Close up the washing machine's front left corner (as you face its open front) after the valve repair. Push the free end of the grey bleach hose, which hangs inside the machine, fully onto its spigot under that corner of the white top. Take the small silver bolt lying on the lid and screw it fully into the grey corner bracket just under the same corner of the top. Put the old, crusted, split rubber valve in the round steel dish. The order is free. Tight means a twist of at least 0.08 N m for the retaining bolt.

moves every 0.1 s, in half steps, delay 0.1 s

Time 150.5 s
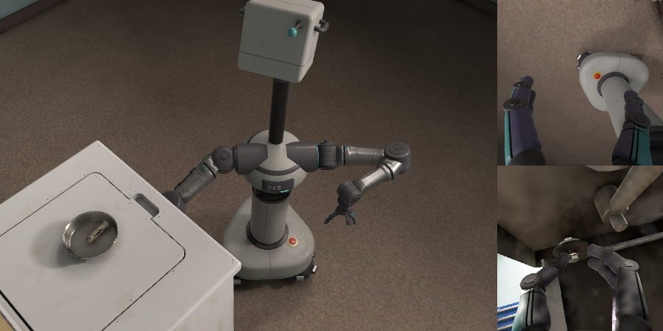C552 R484826415534425443430521431015t500486596i508513597m492512597e450855491 L595869487500600500400500494083t500550596i508451597m492451597e640822520

R522498479
R488498486t500501500
R469500511e485502515
R471500529t500501499
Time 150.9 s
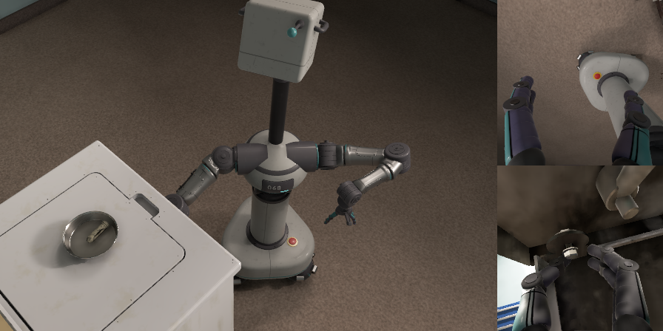C552 R485827413535426443430520431019t500482598i508513597m492512597e451855489 L596869486500600500400500494083t500550596i508451597m492451597e640822520

R501496513t500506498
R536498487
R522498479
R488498486t500501500
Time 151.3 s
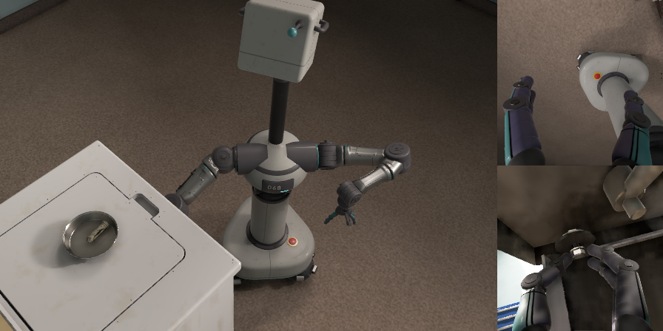C552 R487826412534425443430521431013t500488596i508513597m492512597e452855488 L595869486500600500400500494083t500550596i508451597m492451597e640822520

R469500511t500499500
R470500531t500501500
R500496515t500505499
R537496485
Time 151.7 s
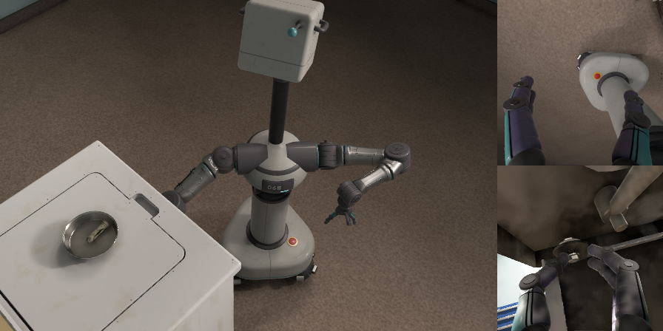C552 R484826415534425443430521431015t500486596i508513597m492512597e450855491 L595869487500600500400500494083t500550596i508451597m492451597e640821520

R523498477
R488498488
R471500512
R471500529e473504530
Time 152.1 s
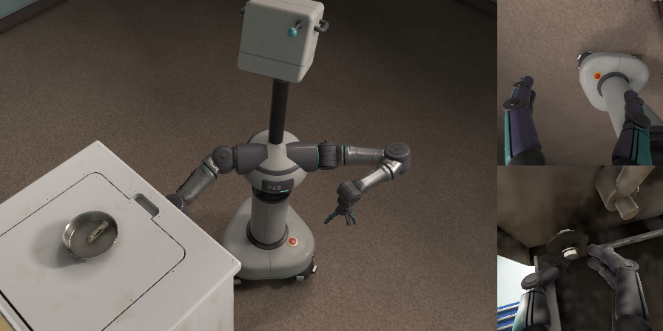C552 R485827413535426443430520431018t500482597i508513597m492512597e451854489 L596869486500600500400500494083t500550596i508451597m492451597e640822520

R498496514
R536496487t500505499
R522498479t500501499
R488500486
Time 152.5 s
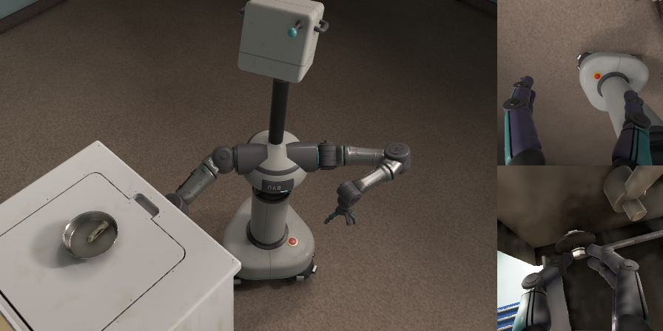C552 R487826412534425443430520431013t500488596i508513597m492512597e452855488 L595869486500600500400500494083t500550596i508451597m492451597e640822520

R471500512
R471498529t500502500
R497496514t500505499
R534498486
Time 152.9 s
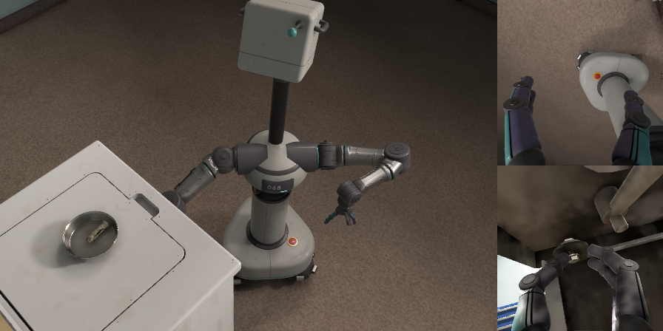C552 R484826415534425443430521431015t500486596i508513597m492512597e449855491 L595869487500600500400500494083t500550596i508451597m492451597e640822520

R530498484
R511498494
hold
hold
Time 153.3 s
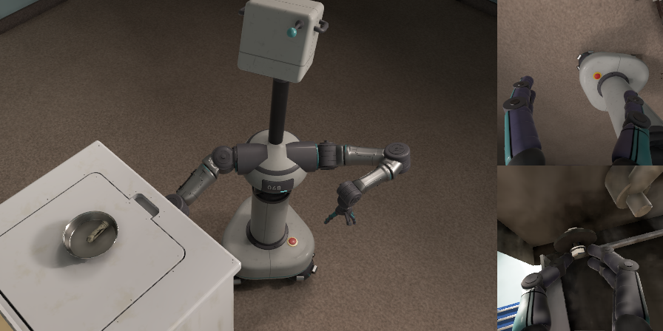C552 R488826413534425443430521431014t500487596i508513597m492512597e452855488 L595869487500600500400500494083t500550596i508451597m492451597e640822520

R479502504
R463502506
R474500506
R490496504
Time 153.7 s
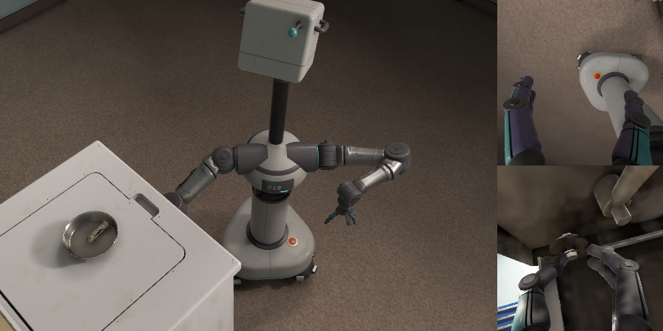C552 R484827414534425443430520431019t500482597i508513597m492512597e450854490 L596869487500600500400500494083t500550596i508451597m492451597e640822520

R516496492t500507499
R531498483t500507499e525514480
R506498492t500507499e509508495
R475498509
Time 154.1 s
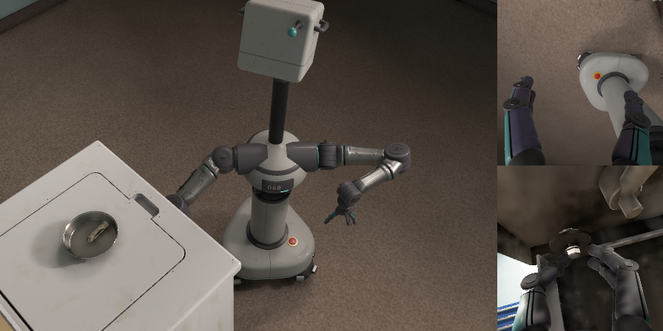C552 R486827412534425443430520431014t500487596i508513597m492512597e452856488 L595869486500600500400500494083t500550596i508451597m492451597e640822520

R474496515t500502499
R485496509t500506498
R512496492t500508498
R530498480t500508498
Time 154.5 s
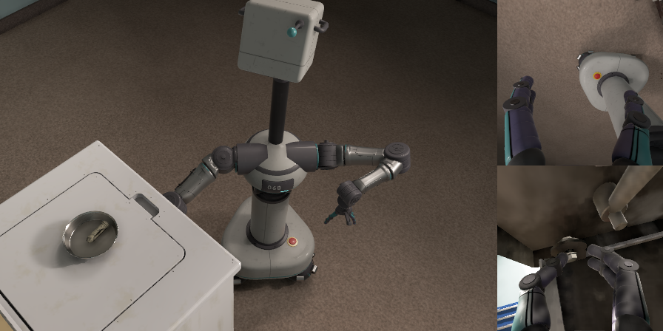C552 R485827413534425443430520431018t500483597i508513597m492512597e451855490 L595869487500600500400500494083t500550596i508451597m492451597e640822520

R506498492t500508498
R475498509t500507498
R474498515t500504499
R487496510
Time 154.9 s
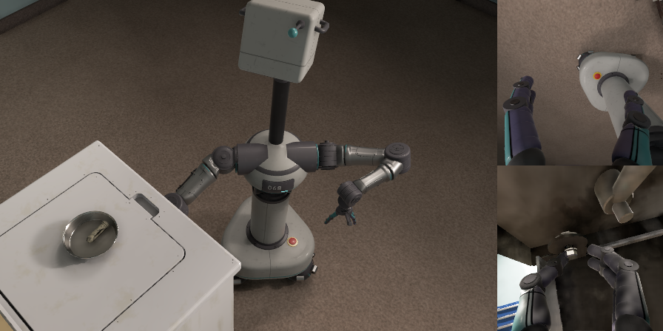C552 R484827413535425443430520431019t500482597i508513597m492512597e450855490 L596869487500600500400500494083t500550596i508451597m492451597e640822520

R511496494t500509497
R527498481t500509497
R506498490t500509497
R475498507
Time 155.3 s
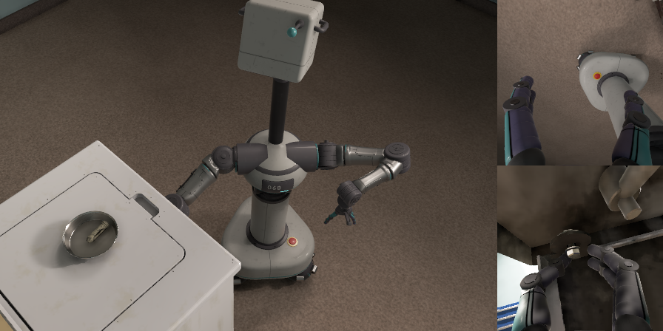C552 R486826412534425443430520431013t500488596i508513597m492512597e452855488 L595869486500600500400500494083t500550596i508451597m492451597e640822520

R472498515
R485496509 L497498501
R512498492t500511497
R529500482t500511497
